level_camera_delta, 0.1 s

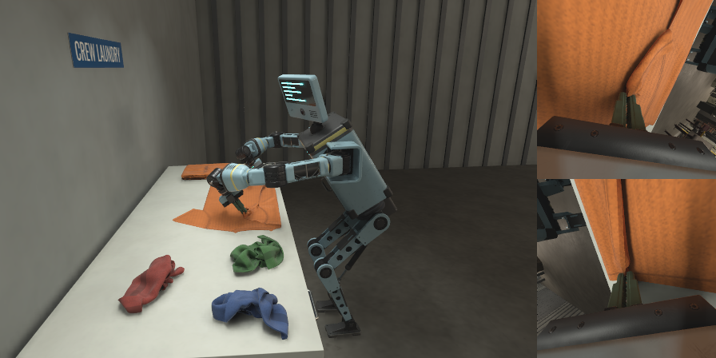R -44 658 2131, 56 82 4, -82 57 -5, 3. L -132 656 1615, 57 82 3, 82 -57 4, 4. Base. Camera 1489, -1 29 96, 100 2 0

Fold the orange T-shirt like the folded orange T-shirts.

R498500500500500500519 L500500501500500500518 B500500500
